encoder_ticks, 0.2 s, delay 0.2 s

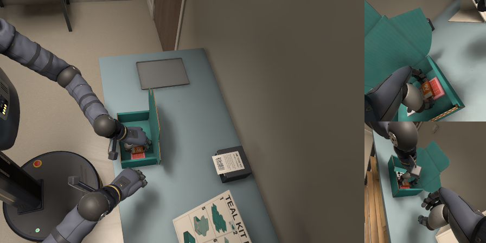R joints -3 64 -5 129 64 -55 -6, 435 -261 997, 15 4 -99, 74 66 14, 21, tips 15 29 125, 21 65 126, 4 65 126, -12 66 122, -27 68 109. L joints 36 0 -65 92 0 -89 62, 487 -95 889, 0 -1 -100, -100 6 0, 44, tips 16 -17 125, 24 -75 125, 6 -75 125, -10 -43 56, -22 -42 51. Torso joints 778. Camera 429 -511 1873, 24 45 -86, 96 -25 14
2015,2772,1989,3516,2780,1424,1981,21,15,29,125,21,65,126,4,65,126,-12,66,122,-27,68,109,2456,2052,1312,3094,2053,1036,2755,44,16,-17,125,24,-75,125,6,-75,125,-10,-43,56,-22,-42,51,778

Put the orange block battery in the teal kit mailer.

2015,2772,1990,3516,2780,1424,1981,22,15,28,125,21,65,126,4,65,126,-12,66,122,-27,68,109,2456,2052,1312,3094,2053,1036,2755,55,15,-10,125,24,-82,126,6,-82,125,-10,-42,58,-22,-41,52,778
